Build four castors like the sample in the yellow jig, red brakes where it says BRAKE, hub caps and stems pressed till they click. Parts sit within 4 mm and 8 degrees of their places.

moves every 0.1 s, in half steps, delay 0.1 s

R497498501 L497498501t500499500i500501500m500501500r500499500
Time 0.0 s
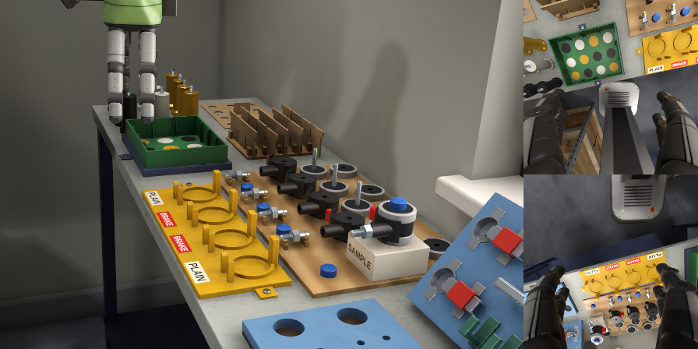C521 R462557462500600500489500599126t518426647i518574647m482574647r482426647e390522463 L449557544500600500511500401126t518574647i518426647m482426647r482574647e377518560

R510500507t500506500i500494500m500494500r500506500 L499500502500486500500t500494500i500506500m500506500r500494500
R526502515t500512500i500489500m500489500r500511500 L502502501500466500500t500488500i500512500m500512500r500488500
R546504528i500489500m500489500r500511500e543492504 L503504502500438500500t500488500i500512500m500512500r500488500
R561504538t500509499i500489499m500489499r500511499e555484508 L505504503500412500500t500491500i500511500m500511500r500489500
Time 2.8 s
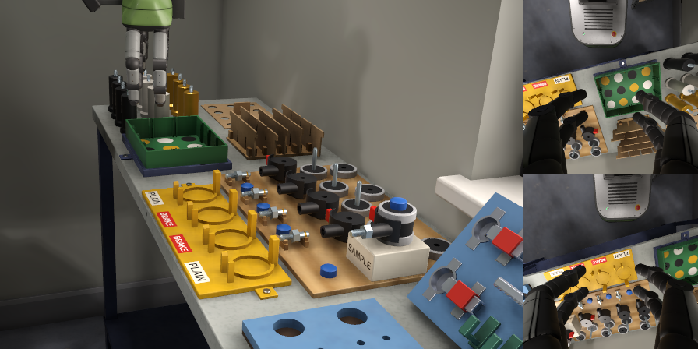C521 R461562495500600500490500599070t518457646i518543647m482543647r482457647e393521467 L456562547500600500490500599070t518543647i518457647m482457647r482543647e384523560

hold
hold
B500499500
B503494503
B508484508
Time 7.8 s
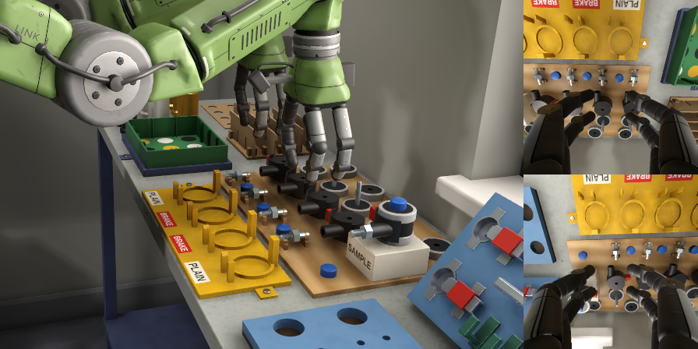C521 R524578467508600503465500594042t518472647i518530647m482530647r482470647e460540423 L507578513508600503466499594042t518528647i518470647m482470647r482530647e429539505

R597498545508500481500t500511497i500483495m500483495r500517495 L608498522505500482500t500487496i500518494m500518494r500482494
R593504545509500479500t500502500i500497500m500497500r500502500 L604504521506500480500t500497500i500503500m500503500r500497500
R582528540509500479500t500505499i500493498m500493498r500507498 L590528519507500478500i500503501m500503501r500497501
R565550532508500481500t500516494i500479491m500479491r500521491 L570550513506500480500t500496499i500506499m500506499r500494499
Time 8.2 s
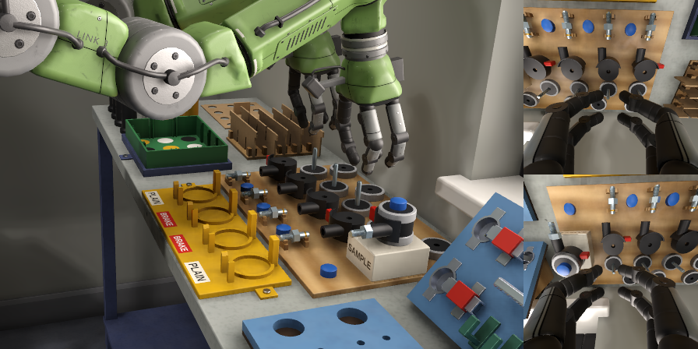C521 R545579477519598507465500594017t518483645i518516644m482516644r482484644e472540431 L530579518519598507465500594017t518517645i518484644m482484644r482516644e444538506

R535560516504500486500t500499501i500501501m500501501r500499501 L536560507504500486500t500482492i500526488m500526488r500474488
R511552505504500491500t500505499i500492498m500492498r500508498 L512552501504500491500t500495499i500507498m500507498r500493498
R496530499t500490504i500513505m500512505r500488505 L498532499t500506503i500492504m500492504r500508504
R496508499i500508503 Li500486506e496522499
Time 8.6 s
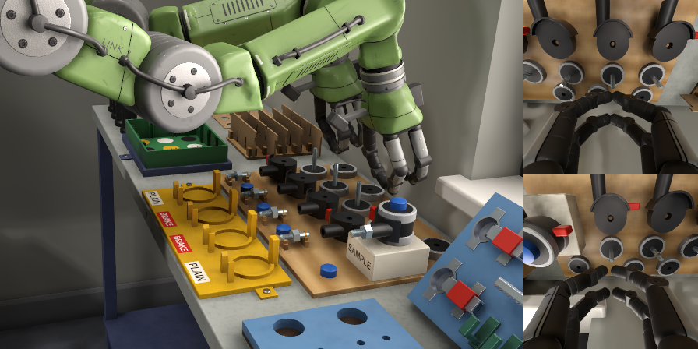C521 R555590481528596510466500594007t518487645i518510644m482511644r482489644e474545432 L540590520528596510465500594000t518508642i518496641m482494641r482506641e447543506

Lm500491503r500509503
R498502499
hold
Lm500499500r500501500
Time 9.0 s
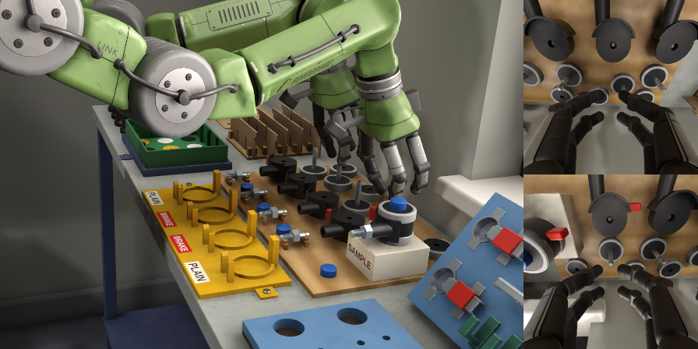C521 R554591481529595511466500594020t518482647i518518646m482518646r482482646e474545432 L540591520529595511465500594020t518518647i518482646m482482647r482518647e446545506

hold
L500498507
L506498523
L511498534
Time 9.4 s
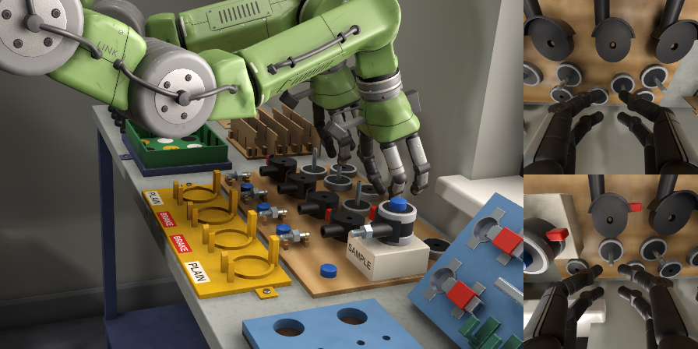C521 R554591481529595511466500594020t518481647i518518646m482518646r482481646e473546432 L540591520529595511465500594020t518518647i518482647m482482647r482518647e446545506

L512498537
L507498526
L501498513
hold
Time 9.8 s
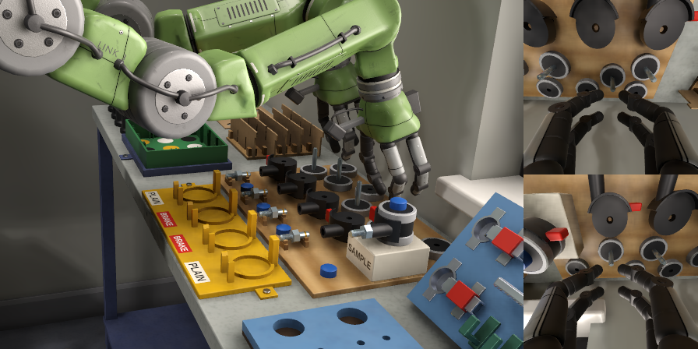C521 R554591481529595511466500594020t518481647i518518646m482518646r482481646e473546432 L543591527529595511465500594020t518518647i518482647m482482647r482518647e449544509

hold
hold
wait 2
L498500499
hold
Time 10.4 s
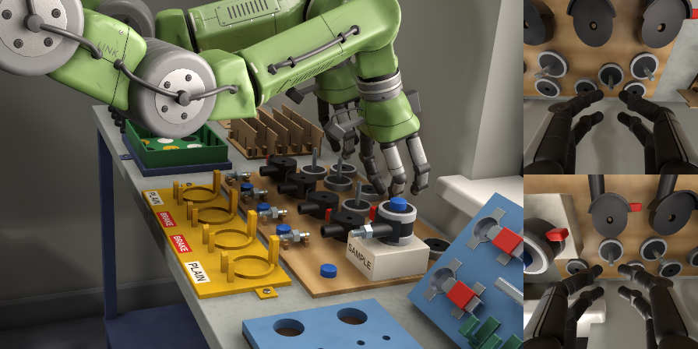C521 R554591481529595511466500594020t518481647i518518646m482518646r482481646e473546432 L543591527529595511465500594020t518518647i518482647m482482647r482518647e449543509

hold
R498502499t500501500 L500500500t500499500i500501500
R499518502t500505500i500495500m500496500r500504500 L498518499t500495500i500505500m500505500r500495500
R499534502 L497534498
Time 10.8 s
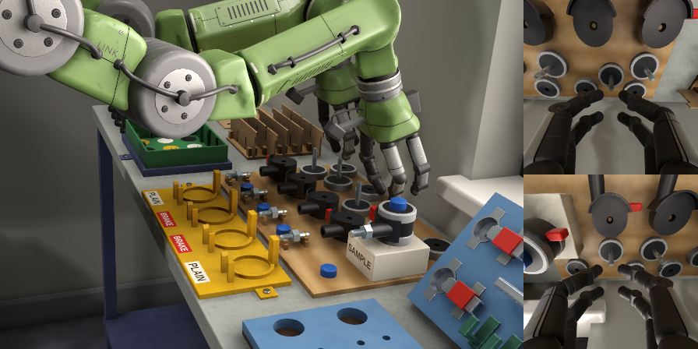C521 R554591481529595511466500594020t518481647i518518646m482518646r482481646e473546432 L543591527529595511465500594020t518518647i518482647m482482647r482518647e449544509

R499528502t500505500m500496500r500504500 L497530498t500495500i500505500m500505500r500495500
Rt500505500i500495500m500495500r500505500 Lt500495500i500505500m500505500r500495500
Rt500505500i500495500 Lt500495500i500505500m500505500r500495500
R498498499t500505500i500495500m500495500r500505500 Lt500495500i500505500m500505500r500495500
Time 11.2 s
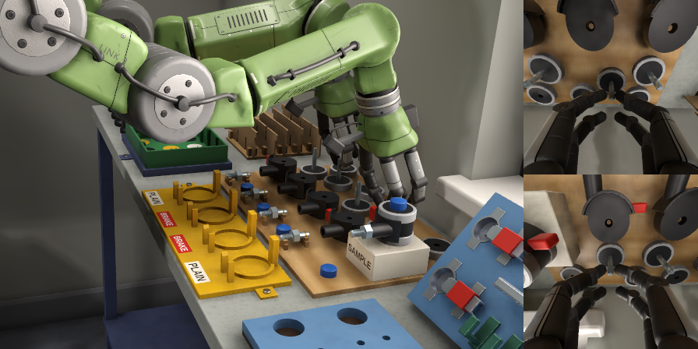C521 R555597482529595510466500594009t518488647i518513647m482514646r482486646e473547432 L543597527529595511465500594009t518512647i518487647m482487647r482513647e449545509

Rt500501500i500499500m500495500r500505500 Lt500499500i500501500m500505500r500495500
Rm500495500r500505500 Lm500505500r500495500
Rm500495500r500505500 Lt500497499i500503499m500501500r500499500
Rm500495500r500505500 Lt500493497i500509496m500505497r500495497
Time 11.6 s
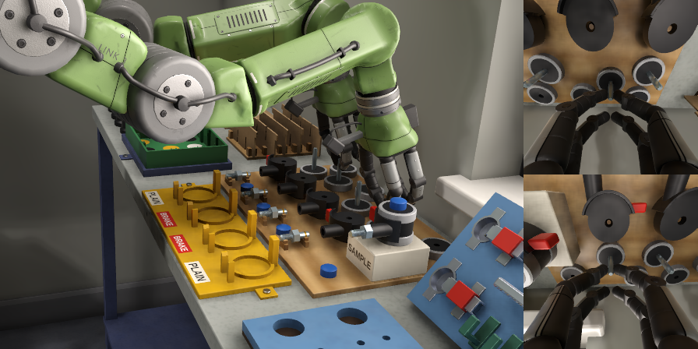C521 R555596482529595511466500594006t518489647i518512647m482509647r482491647e473547432 L543596527529595511465500594006t518510647i518489647m482492647r482508647e449545509

Rt500505498i500493497m500496498r500504498 L498500499t500490496i500513495m500509495r500491495
Rt500508496i500488495m500492495r500508495
Rt500508496m500492495r500508495
Rt500508497m500492496r500508496 Lt500492497
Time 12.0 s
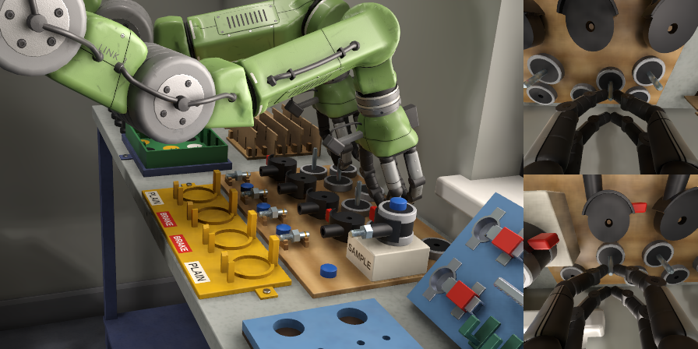C521 R555597482529595511466500594004t518490647i518510647m482506646r482494646e473547432 L543597527529595511465500594003t518509647i518490647m482494646r482506646e449545509

R497488501i500489496 L497488501
R497468501 L497468501
R493440496 L487448491
R485418490 L467436478
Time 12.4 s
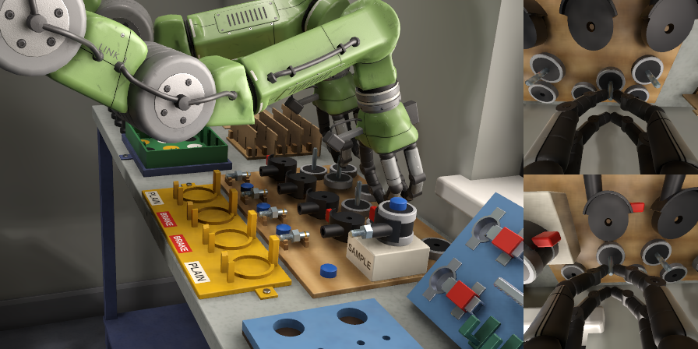C521 R554594482529595511465500594003t518491647i518510647m482506646r482494646e473546432 L543594527529595511465500594003t518509647i518490647m482494645r482506645e449545509

R466422479 L443446462
R438448463 L427470451
R416476449 L418492443
R410492445 L415498441
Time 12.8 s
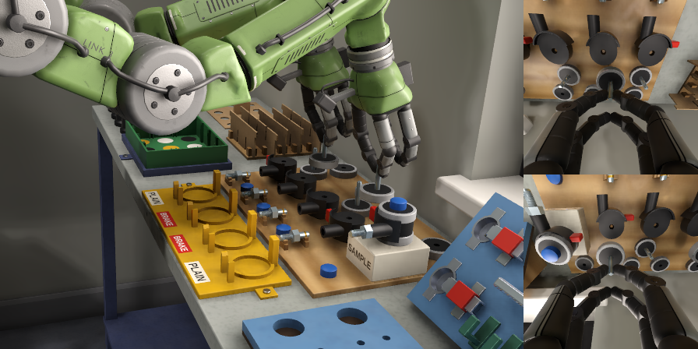C521 R548580478529595511465500594003t518491647i518510647m482506646r482494646e469544429 L533584521529595511465500594003t518509647i518490647m482494645r482506645e440545506

R410500445e423512449 L415500441
R410502445e420506444 L416502442e455506492
R408502446 L416502442
R408502446 L413502442
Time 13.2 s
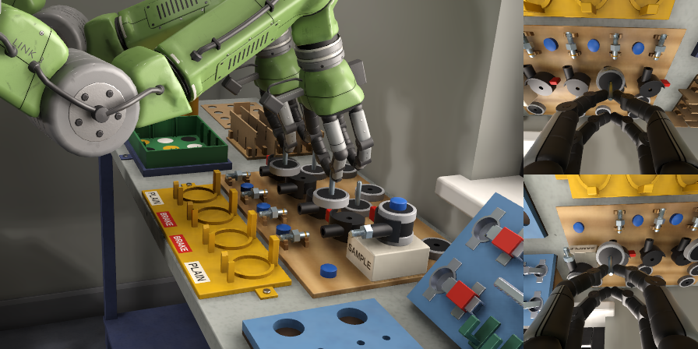C521 R530579466529595511465500594003t518491647i518510647m482506646r482494646e453547418 L516584509529595511465500594003t518509647i518490647m482494645r482506645e425549503

R408502443 L413500442
R408506443 L415500443
R423516453 L423502449
R451528470 L440502460
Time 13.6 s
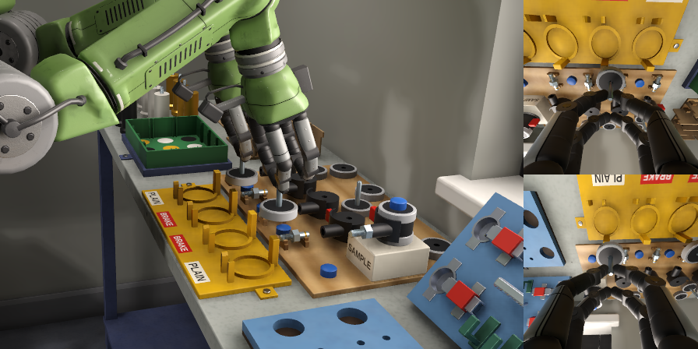C521 R511579455529595511465500594003t518491647i518510647m482506646r482494646e435548405 L499584497529595511465500594003t518509647i518490647m482494645r482506645e409551503

R476530486 L463500476
R492518494 L485500490
L497500498
hold
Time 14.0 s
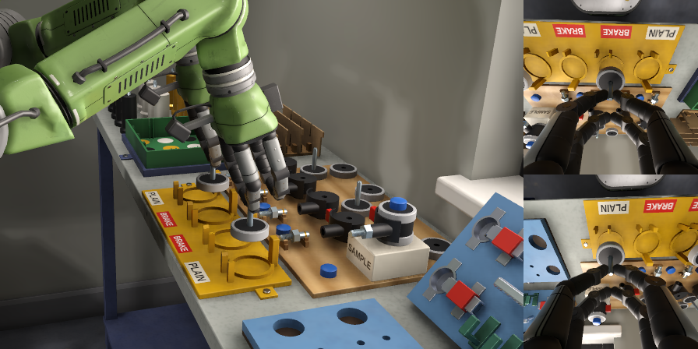C521 R504584451529595511465500594003t518491647i518510647m482506646r482494646e428548400 L490584491529595511465500594003t518509647i518490647m482494645r482506645e402551504

hold
hold
hold
R500500500
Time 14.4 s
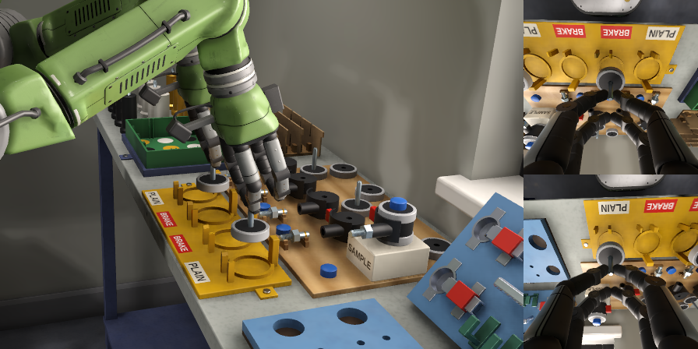C521 R504584451529595511466500594003t518491647i518510647m482506646r482494646e428548400 L490584491529595511465500594003t518509647i518490647m482494645r482506645e403551504

hold
hold
hold
R499508502 L500510500
R501520503502500501500 L502522501499500502500
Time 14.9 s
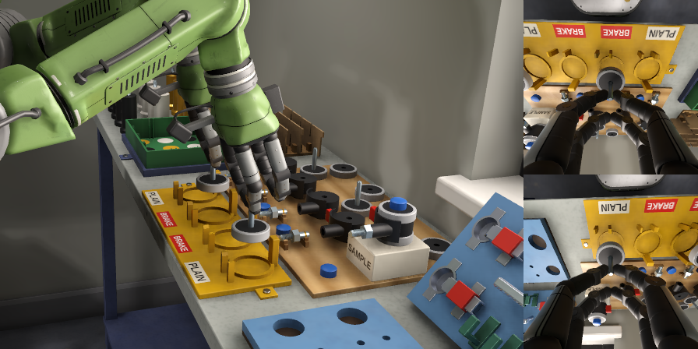C521 R505584451529595511465500594003t518491647i518510647m482506646r482494646e428548400 L490584491529595511465500594003t518509647i518490647m482494645r482506645e403551504

R502532501 L502534501
R503536499 L502538501
R502536501 L502536501
R502530501 L502530501
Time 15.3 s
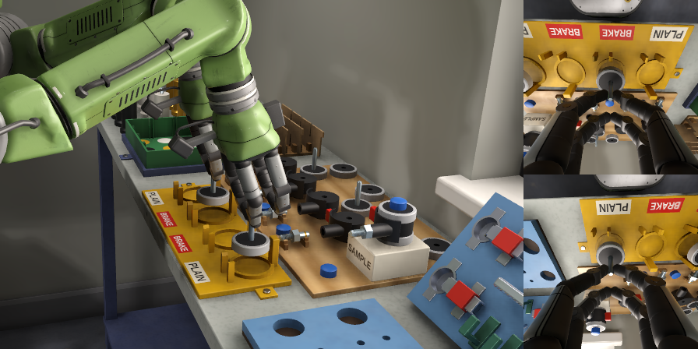C521 R505590451528595511466499594003t518491647i518510647m482506646r482494646e428550399 L491590491528596510465500594003t518509647i518490647m482494645r482506645e402553504

R502522501 L500522500
R500514500 L500516500
R497510501 L500510500
R498510499 L497508501
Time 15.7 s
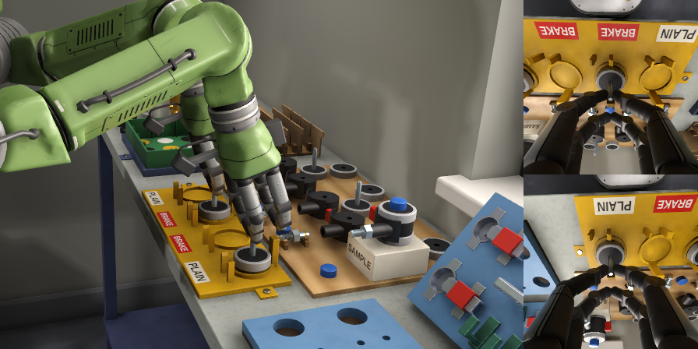C521 R506595451528595511466499594003t518491647i518510647m482506646r482494646e428551399 L491596491528595510465500594003t518509647i518490647m482494645r482506645e402554505

L497504501
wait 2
Rt500504499i500494498m500496499r500504499 Lt500496498i500506497m500504498r500496498
R497498501t500501500i500499500m500499500r500501500 Lt500501500i500501500m500501500r500499500
Rt500499500i500501500m500501500r500499500 Li500499500m500499500r500501500
R500498500t500498500i500502500m500502500r500498500 L500498500t500502500i500498500m500498500r500502500
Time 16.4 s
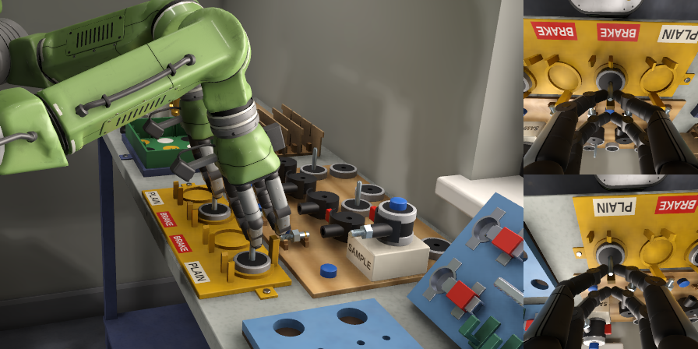C521 R505596451528595511466499594005t518490647i518511647m482507646r482493646e427552399 L491597491528595510465500594005t518510647i518489647m482493646r482507646e401554505

R500498500t500498499i500502499m500502499r500498499 Lt500502500i500498500m500498500r500502500
R500494500t500497500i500503500m500503500r500497500 L500494500t500503500i500497500m500497500r500503500
R505478503t500493499i500507499m500509500r500491500 L503478502t500508499i500493499m500491500r500509500
R515462510i500506500m500509501r500491501 L514462507i500494499m500491500r500509500
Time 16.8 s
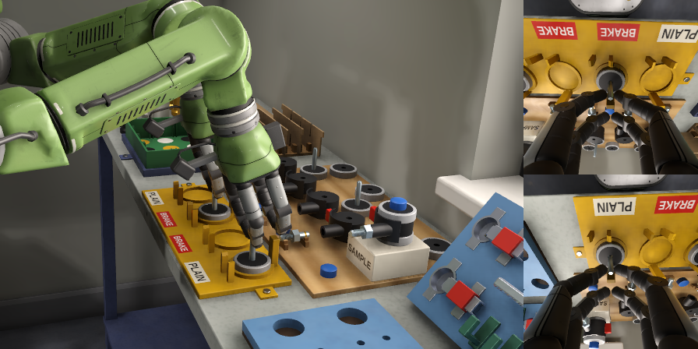C521 R506596451528595511465499594010t518487647i518514647m482509646r482491646e427552399 L491596491528595510465500594010t518512647i518486647m482491646r482509646e401554505

R546464528t500495500i500504500m500508501 L546464525t500505500i500496500m500492501r500508501
R576478548 L575478545
R587490568r500498500 L587490565
R581498580 L582498579
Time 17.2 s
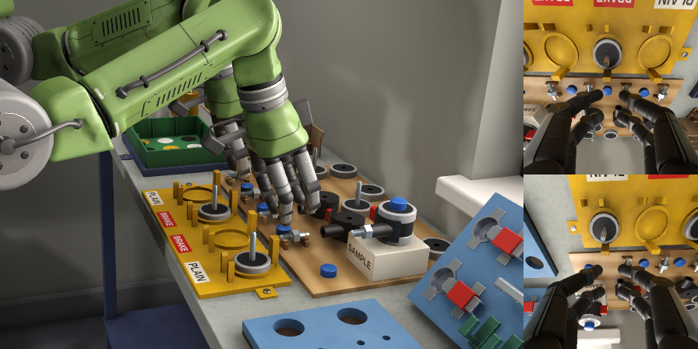C521 R517590458528595511466499594021t518481647i518518647m482518647r482483646e437552406 L502590498528595510465500594022t518519647i518481647m482482647r482518647e410553502

R568498589r500499500 L569500587501500498500
R561498593499500497500 L563498590
R559496595 L560496590
R561498593 L562498591
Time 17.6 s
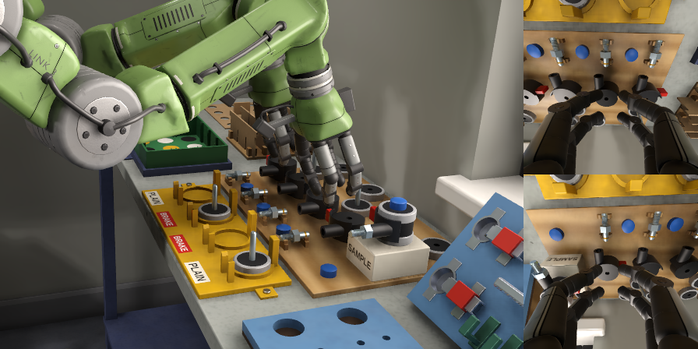C521 R531590477528595510466500594021t518481647i518519647m482518647r482482646e455551421 L517590516528596510465500594022t518519647i518481647m482482647r482518647e424552504

R562498594 L563498590
R560500590 L561500589
R548504573 L549504571
R532510550 L533508548
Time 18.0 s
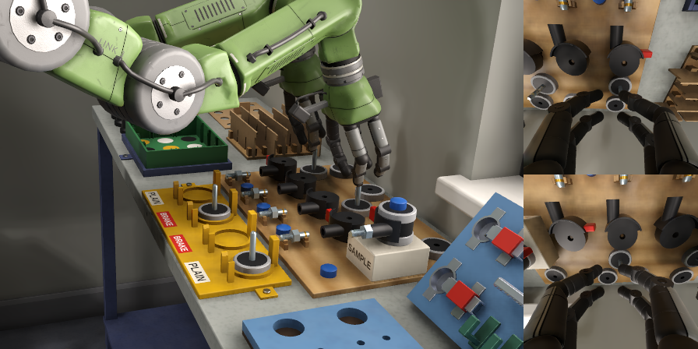C521 R544590496528595510466500594021t518481647i518519647m482518647r482482646e470546436 L530590535528596510465500594022t518519647i518481647m482482647r482518647e438549510

R513506523 L513504521501500496500
hold
R497500498 L498498496501500498500
L499498497
